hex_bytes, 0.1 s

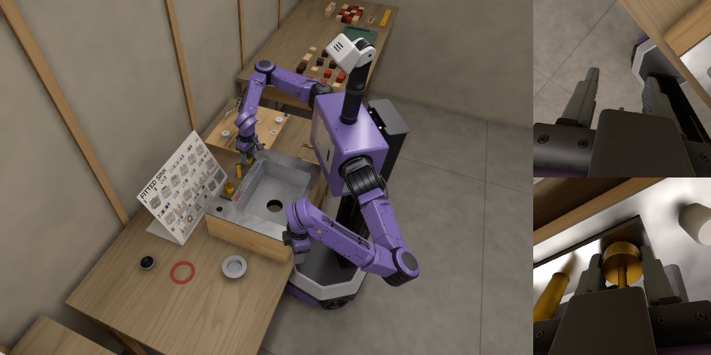R -83 1111 1072, 0 100 1, 62 0 79, 41. L 94 996 547, 0 100 0, -20 0 98, 51. Base. Camera 1323, 0 76 65, 100 0 0

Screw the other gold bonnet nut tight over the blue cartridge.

7FD7FB8017FE7FDA8FAA7800800800800800800752800800800
